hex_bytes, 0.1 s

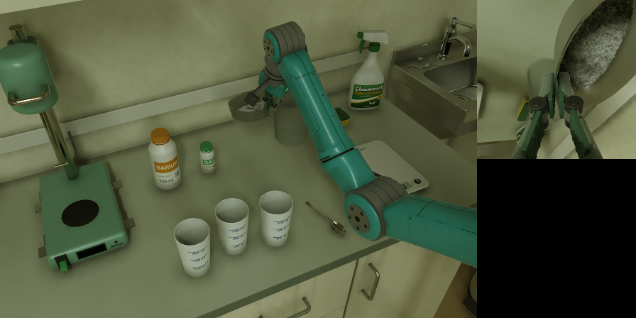R 65 618 935, -9 94 34, -76 -28 58, 2. Camera 1661, -2 65 76, 100 3 0

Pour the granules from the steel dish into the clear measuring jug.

7CA8427DF8278278AEFFF
